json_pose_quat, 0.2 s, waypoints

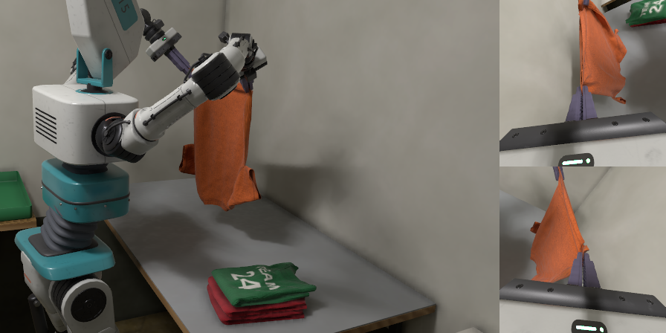R 524 -119 535, 61 59 -52, 78 -33 53, 4. L 503 175 539, 57 -45 -69, -81 -20 -55, 3. Base. Camera -509 -1384 725, 62 74 -27, 78 -63 8
{"right": {"position": [0.524, -0.119, 0.535], "rotation": [0.021, -0.656, -0.577, -0.487], "gripper": 0.004}, "left": {"position": [0.503, 0.175, 0.539], "rotation": [0.037, -0.665, 0.633, -0.394], "gripper": 0.003}, "base": [0.000, 0.000, 0.000]}

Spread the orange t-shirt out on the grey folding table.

{"right": {"position": [0.532, -0.132, 0.537], "rotation": [0.000, -0.659, -0.588, -0.470], "gripper": 0.005}, "left": {"position": [0.487, 0.159, 0.540], "rotation": [0.007, -0.696, 0.606, -0.386], "gripper": 0.000}}
